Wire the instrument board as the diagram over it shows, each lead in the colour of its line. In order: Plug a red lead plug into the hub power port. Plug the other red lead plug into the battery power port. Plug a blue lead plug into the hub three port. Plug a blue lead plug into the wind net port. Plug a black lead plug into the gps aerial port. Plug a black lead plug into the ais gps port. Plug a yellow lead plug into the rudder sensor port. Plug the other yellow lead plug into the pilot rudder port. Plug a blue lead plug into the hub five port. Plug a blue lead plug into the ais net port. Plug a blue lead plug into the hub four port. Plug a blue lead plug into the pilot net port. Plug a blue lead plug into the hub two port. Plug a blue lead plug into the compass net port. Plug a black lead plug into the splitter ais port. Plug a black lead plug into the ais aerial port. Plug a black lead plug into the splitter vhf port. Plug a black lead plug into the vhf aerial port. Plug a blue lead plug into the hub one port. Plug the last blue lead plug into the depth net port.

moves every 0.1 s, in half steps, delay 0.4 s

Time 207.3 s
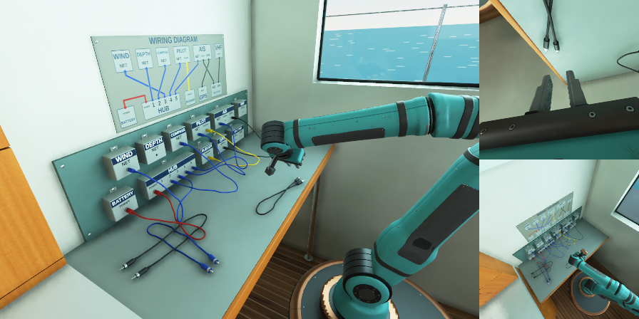C525 R547607460540571558418500557024

R510514512
R521532529
R532558546498500501500
R537570552
R531572542
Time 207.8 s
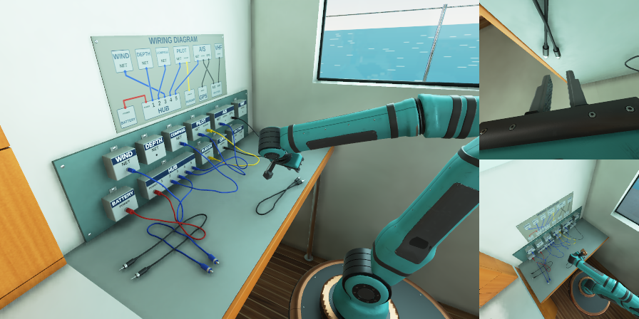C525 R548612462544570555422500563024

R520560525
R509540511
R501520504
R496506501
R492500496
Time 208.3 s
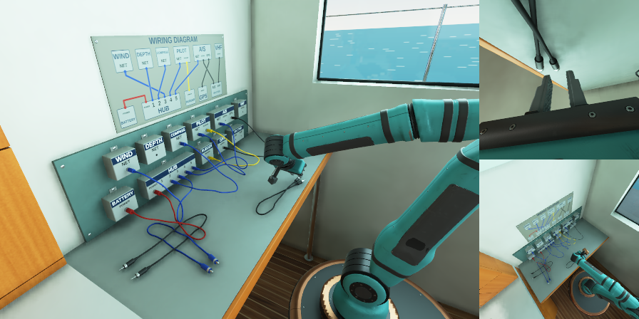C525 R553624471544571555422500563024

R488498492
R488500489
hold
hold
R500500497500498500500
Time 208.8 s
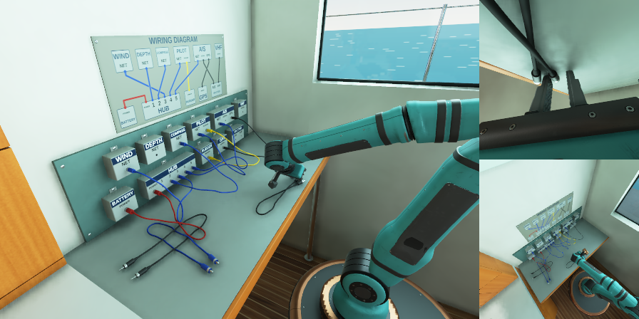C525 R553628472544571555422500563024

hold
R500500497500498500476
hold
hold
hold
